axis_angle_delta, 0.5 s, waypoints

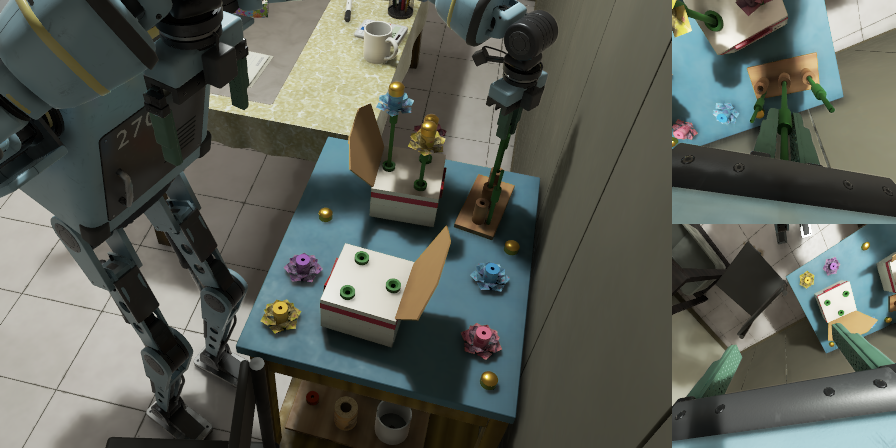R 395 -174 559, 0 0 -100, 0 100 0, 110. L 592 428 224, 1 -1 -100, 31 95 -1, 15. Base. Camera 842 -602 1055, -35 57 -74, 84 54 1

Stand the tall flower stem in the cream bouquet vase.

right position: -0.1 -0.1 0.0; rotation: -0.63 0.75 0.20 0.2
left position: -1.1 -2.4 9.5; rotation: 0.02 0.18 0.98 0.8; gripper: 1.3
base: 0.0 0.0 0.0
